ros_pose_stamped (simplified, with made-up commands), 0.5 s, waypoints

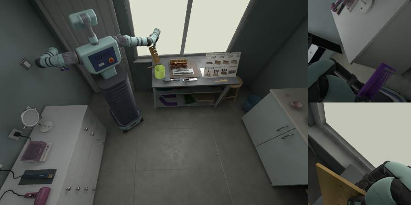R 133 -722 994, -37 43 -82, 70 -46 -55, 0, tips 13 33 105, 18 45 106, 4 46 106. L 412 349 1031, 7 -24 -97, 91 -38 16, 0, tips 13 -31 104, 18 -42 105, 3 -42 105. Base. Camera -1147 208 1996, 47 -32 -82, -61 -80 -4
right_pose: {position: {x: 0.1331, y: -0.7224, z: 0.9943}, orientation: {x: -0.850, y: -0.435, z: 0.071, w: 0.289}}
right_gripper: {position: 0.0001}
right_thumb: {thumb_x: 0.0131, thumb_y: 0.0332, thumb_z: 0.1046}
right_index: {index_x: 0.0181, index_y: 0.0454, index_z: 0.1056}
right_middle: {middle_x: 0.0037, middle_y: 0.0464, middle_z: 0.1056}
left_pose: {position: {x: 0.4118, y: 0.3488, z: 1.0307}, orientation: {x: 0.830, y: 0.544, z: -0.039, w: 0.121}}
left_gripper: {position: 0.0000}
left_thumb: {thumb_x: 0.0127, thumb_y: -0.0312, thumb_z: 0.1041}
left_index: {index_x: 0.0178, index_y: -0.0415, index_z: 0.1053}
left_middle: {middle_x: 0.0033, middle_y: -0.0423, middle_z: 0.1051}
base: {forward: 0.0000, left: 0.0000, turn_left: 0.000}

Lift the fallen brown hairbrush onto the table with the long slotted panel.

right_pose: {position: {x: 0.1331, y: -0.7223, z: 0.9947}, orientation: {x: -0.850, y: -0.434, z: 0.071, w: 0.290}}
right_gripper: {position: 0.0000}
right_thumb: {thumb_x: 0.0162, thumb_y: 0.0546, thumb_z: 0.0952}
right_index: {index_x: 0.0171, index_y: 0.0344, index_z: 0.1006}
right_middle: {middle_x: 0.0037, middle_y: 0.0384, middle_z: 0.1016}
left_pose: {position: {x: 0.4117, y: 0.3489, z: 1.0307}, orientation: {x: 0.830, y: 0.544, z: -0.040, w: 0.121}}
left_thumb: {thumb_x: 0.0147, thumb_y: -0.0438, thumb_z: 0.0992}
left_index: {index_x: 0.0174, index_y: -0.0362, index_z: 0.1037}
left_middle: {middle_x: 0.0036, middle_y: -0.0387, middle_z: 0.1032}
base: {forward: -0.0001, left: 0.0000, turn_left: 0.000}
